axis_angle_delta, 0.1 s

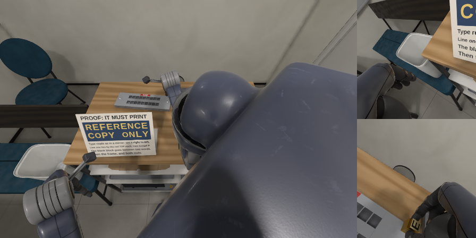R 396 -556 80, 13 -5 -99, 44 -89 11, 5, tips 15 33 124, 15 62 125, 7 44 67, -10 41 60, -21 40 54. L 428 3 97, 0 0 -100, -100 0 0, 96, tips 15 12 123, 21 -106 124, 4 -106 125, -13 -107 122, -28 -104 102. Base. Head -62 54. Camera 67 -66 639, 27 -52 -81, -88 -47 0

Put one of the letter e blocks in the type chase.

right position: 2.5 1.0 0.1; rotation: -0.01 -0.12 0.99 14.6; gripper: 0.0; thumb: 0.1 0.6 -0.2; index: 0.0 -0.5 -0.1; middle: 0.0 0.0 0.0; ring: 0.0 -0.1 0.0; little: 0.0 0.0 0.0
left position: 0.0 0.0 0.0; rotation: -0.16 0.99 -0.02 0.1
base: 0.0 0.0 0.0
head: 0.1 0.0
